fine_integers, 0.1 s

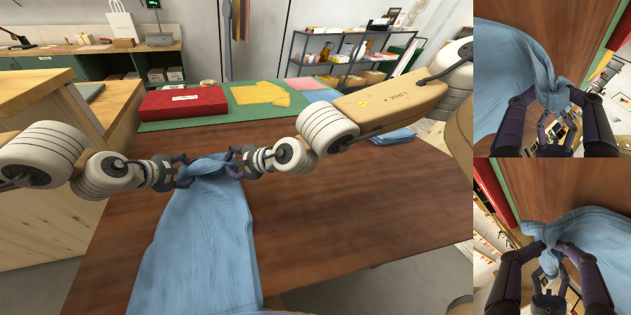R 457 -48 892, 60 50 -62, -72 0 -70, 2, tips 0 -13 144, 0 6 142. L 456 60 882, 55 -49 -67, 77 0 64, 0, tips 0 11 144, 0 -5 142. Base. Camera 117 -15 1248, 71 -13 -69, -18 -98 0
45654,-4802,89168,-17556,14102,-2209,238,0,-1306,14417,0,591,14188,45637,5992,88213,17826,14779,1599,0,0,1103,14355,0,-513,14222,0,0,0

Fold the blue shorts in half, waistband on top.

45461,-4841,89229,-17544,14048,-2286,0,0,1483,12797,0,-2657,11987,45201,6024,88510,17563,14280,2161,6,0,-1376,12895,0,2846,11916,3,0,0
